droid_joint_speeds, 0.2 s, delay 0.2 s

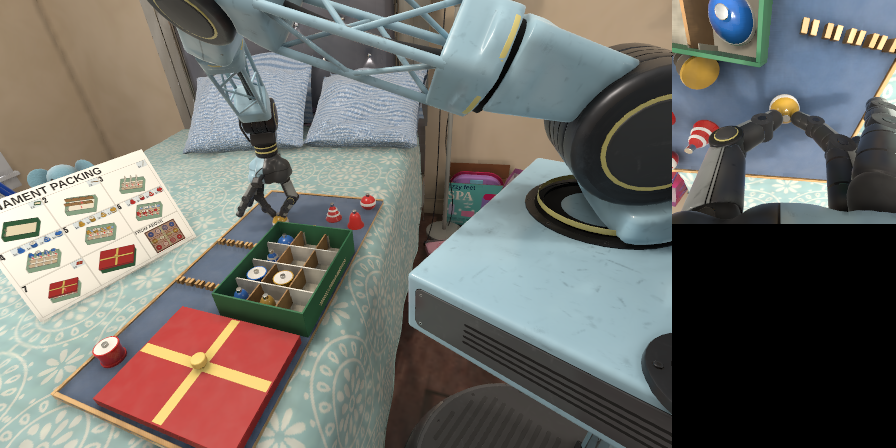R joints -31 65 -49 91 -119 -52 108, 796 -3 72, 3 2 -100, 86 50 3, 10, tips 0 -14 175, 30 111 168, 0 20 179, -30 111 168. Torso joints 473. Base. Camera 9 462 570, 64 -55 -54, -70 -70 -12

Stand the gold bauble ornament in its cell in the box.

[-0.01, -0.02, -0.02, 0.00, -0.02, -0.02, 0.01, 1.00, 0.000, -0.011, 0.008, 0.000, -0.015, 0.005, 0.000, 0.024, 0.013, 0.000, -0.013, 0.005, 0.000, 0.000, 0.000, 0.00]
